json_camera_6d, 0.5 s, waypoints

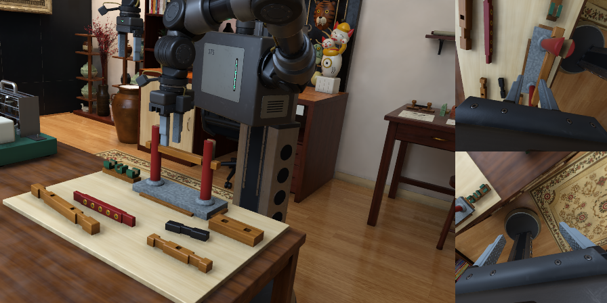R -329 -321 1309, -10 95 29, -60 -29 75, 110. L -139 -30 964, -9 95 30, 56 -20 81, 32. Camera 1209, 9 -95 -30
{"right": {"position": [-0.329, -0.321, 1.309], "rotation": [-0.794, 0.103, -0.600, -0.601, -0.287, 0.746], "gripper": 0.110}, "left": {"position": [-0.139, -0.030, 0.964], "rotation": [-0.827, -0.238, 0.509, 0.555, -0.203, 0.807], "gripper": 0.032}}

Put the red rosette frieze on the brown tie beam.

{"right": {"position": [-0.330, -0.321, 1.308], "rotation": [-0.794, 0.105, -0.599, -0.601, -0.287, 0.746], "gripper": 0.110}, "left": {"position": [-0.264, 0.046, 0.905], "rotation": [-0.827, -0.237, 0.509, 0.555, -0.203, 0.807], "gripper": 0.038}}
